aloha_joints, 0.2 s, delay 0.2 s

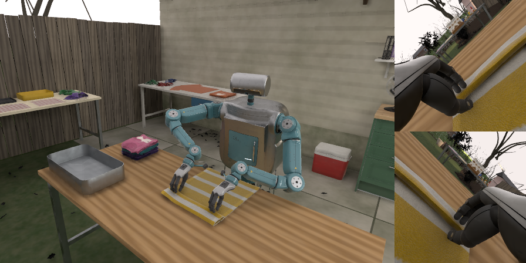R joints 97 32 -118 109 14 -67 108, 578 -118 829, 32 1 -95, 94 4 32, 24, tips 15 27 124, 21 67 125, 4 66 125. L joints 40 25 -47 110 -3 -73 52, 576 122 830, 33 -1 -94, -94 2 -33, 25, tips 15 -27 124, 21 -67 125, 4 -67 125. Torso joints 245. Base. Camera 1403 690 1576, -72 -60 -34, -64 76 2
[0.696, 0.435, -0.813, 1.918, -0.058, -1.279, 0.899, 0.26, 0.015, -0.027, 0.124, 0.021, -0.067, 0.125, 0.004, -0.067, 0.125, 1.688, 0.552, -2.060, 1.903, 0.243, -1.169, 1.877, 0.25, 0.015, 0.027, 0.124, 0.021, 0.067, 0.125, 0.004, 0.066, 0.125, 0.245, 0.000, 0.000, 0.000]

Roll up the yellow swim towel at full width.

[0.853, 0.376, -0.766, 1.801, 0.221, -1.467, 0.777, 0.34, 0.015, -0.023, 0.124, 0.021, -0.071, 0.125, 0.004, -0.071, 0.125, 1.812, 0.524, -2.045, 1.791, 0.668, -1.018, 1.651, 0.34, 0.015, 0.023, 0.124, 0.021, 0.071, 0.125, 0.004, 0.070, 0.125, 0.245, 0.000, 0.000, 0.000]
